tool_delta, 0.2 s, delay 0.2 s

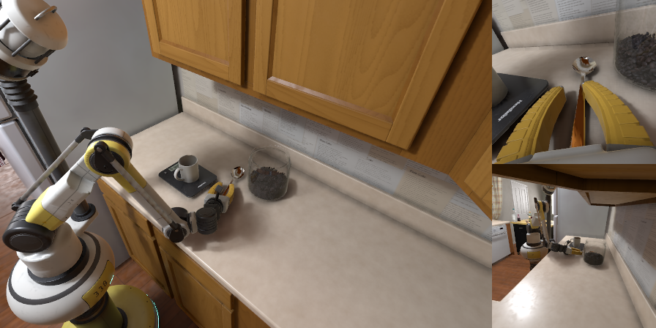R -68 844 856, 20 28 94, 98 0 -20, 30. Camera 859, 1 64 77, 100 -2 0

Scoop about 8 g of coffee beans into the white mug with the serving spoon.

R504500498500500500499
